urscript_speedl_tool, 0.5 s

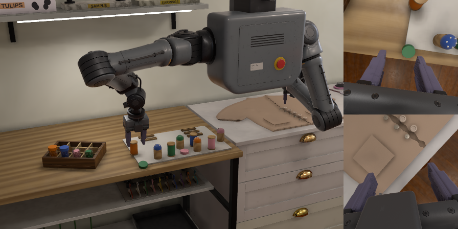R 604 663 1952, 15 88 45, 95 0 -30, 94. L -164 688 1554, -8 97 21, 94 1 33, 52. Camera 812, -1 35 94, 100 2 0

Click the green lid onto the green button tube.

speedl(in_tool([0.000, 0.000, 0.000, 0.00, 0.00, 0.00]), a=5) # right
rq_move(0) # right
speedl(in_tool([-0.035, 0.046, 0.105, -0.06, 0.08, 0.20]), a=5) # left
rq_move(115) # left
